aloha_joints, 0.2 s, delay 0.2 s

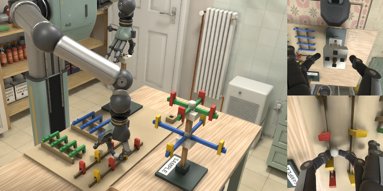R joints 91 28 -121 64 -65 16 -52, 623 -284 45, -5 1 -100, -100 0 5, 17, tips 0 -20 144, 23 89 140, 0 15 145, -23 89 140. L joints 127 21 -107 126 -66 26 106, 387 49 290, -1 -2 -100, -1 100 -2, 77, tips 0 48 144, 23 -100 131, 0 -47 146, -23 -99 132. Torso joints 820. Base. Camera 1213 -1026 795, -49 74 -46, 82 57 6
[2.218, 0.372, -1.868, 2.202, -1.149, 0.453, 1.852, 0.61, 0.000, 0.048, 0.144, 0.023, -0.100, 0.131, 0.000, -0.047, 0.146, -0.023, -0.099, 0.132, 1.589, 0.496, -2.110, 1.118, -1.126, 0.274, -0.906, 0.13, 0.000, -0.020, 0.144, 0.023, 0.089, 0.140, 0.000, 0.015, 0.145, -0.023, 0.089, 0.140, 0.820, 0.000, 0.000, 0.000]

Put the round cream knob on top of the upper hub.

[2.217, 0.372, -1.869, 2.201, -1.149, 0.453, 1.850, 0.62, 0.000, 0.049, 0.144, 0.023, -0.102, 0.130, 0.000, -0.047, 0.146, -0.023, -0.103, 0.130, 1.666, 0.538, -2.056, 1.294, -1.205, 0.238, -0.806, 0.02, 0.000, 0.024, 0.114, 0.023, 0.080, 0.145, 0.000, -0.038, 0.098, -0.023, 0.080, 0.145, 0.820, 0.000, 0.000, 0.000]
